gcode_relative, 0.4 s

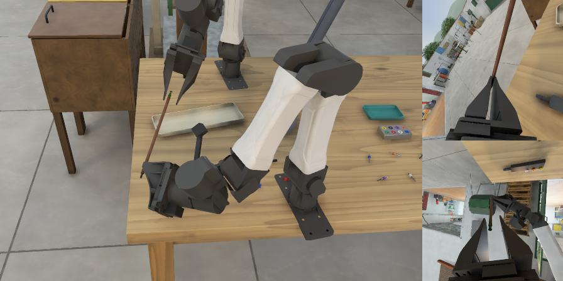R 331 85 191, 45 74 -51, -89 36 -27, 28. L 408 219 112, 71 -63 -30, -54 -23 -81, 6. Camera 452 842 708, -21 -73 -64, -97 25 4

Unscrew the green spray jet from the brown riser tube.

T1 G91 G1 X2.2 Y2.0 Z5.2 A16.3 B39.4 C-20.2 S28.0
T2 G91 G1 X0.0 Y0.0 Z0.0 A0.0 B0.0 C0.0 S0.0
